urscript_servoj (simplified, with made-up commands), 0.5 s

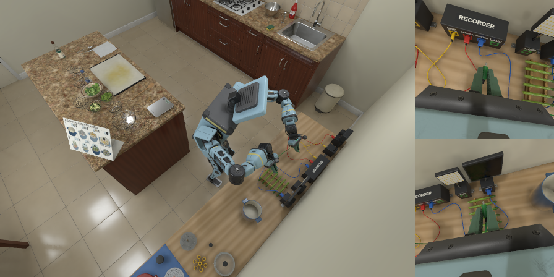R joints 124 32 -105 117 -121 86 103, 528 -140 253, 63 -16 -76, -25 -97 0, 11. L joints 103 39 -91 99 -122 63 53, 613 161 177, 56 -14 -81, -24 -97 0, 11. Torso joints 471. Base. Camera 441 -871 1643, -29 43 -85, 85 53 -2
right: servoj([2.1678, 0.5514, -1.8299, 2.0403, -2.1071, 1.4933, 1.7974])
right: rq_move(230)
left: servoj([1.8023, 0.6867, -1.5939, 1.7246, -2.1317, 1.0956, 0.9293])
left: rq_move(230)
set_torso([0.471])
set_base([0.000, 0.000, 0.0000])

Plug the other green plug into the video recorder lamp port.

right: servoj([2.0440, 0.5200, -1.8879, 1.9396, -2.2391, 1.4060, 1.8020])
right: rq_move(255)
left: servoj([1.6904, 0.4983, -1.6388, 1.3773, -2.1721, 0.9186, 0.8487])
left: rq_move(255)
set_torso([0.470])
set_base([0.000, 0.000, -0.0001])
